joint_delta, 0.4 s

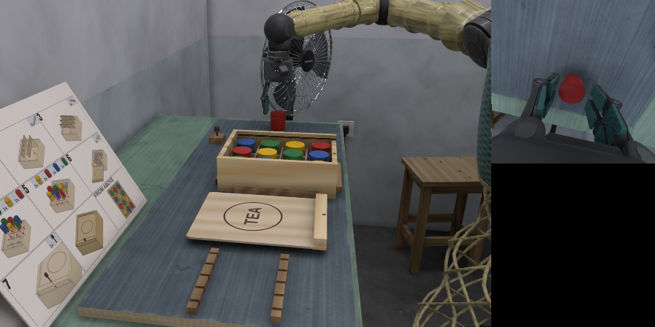R joints 151 86 26 121 -88 -86 -38, 546 -510 88, 0 0 -100, 95 -32 0, 57. Torso joints 595. Base. Camera 857 827 469, -14 -91 -38, -99 16 -1

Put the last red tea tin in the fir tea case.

R497500497499497506500500 B500500500
